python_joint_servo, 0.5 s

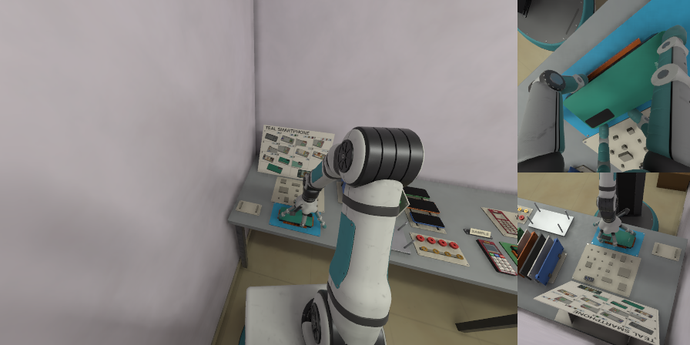R joints 7 26 122 0 32 10, 498 -53 22, 1 0 -100, 96 -29 1, 85, tips 0 -50 146, 109 -36 133, 29 41 146, -29 41 147, -105 -34 136. Torso joints 633. Base. Camera 25 184 780, 73 -2 -69, -3 -100 0
arm.servo_j([0.123, 0.454, 2.124, 0.003, 0.556, 0.168])
arm.gripper.move(0.085)
arm.move_thumb(0.000, -0.050, 0.146)
arm.move_index(0.109, -0.036, 0.133)
arm.move_middle(0.029, 0.041, 0.146)
arm.move_ring(-0.029, 0.041, 0.147)
arm.move_little(-0.105, -0.034, 0.136)
torso.move(0.633)
base.move(0.000, 0.000, 0.000)

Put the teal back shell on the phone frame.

arm.servo_j([0.123, 0.457, 2.122, 0.000, 0.559, 0.170])
arm.gripper.move(0.092)
arm.move_thumb(0.000, -0.054, 0.147)
arm.move_middle(0.032, 0.044, 0.146)
arm.move_ring(-0.032, 0.044, 0.147)
arm.move_little(-0.105, -0.034, 0.137)
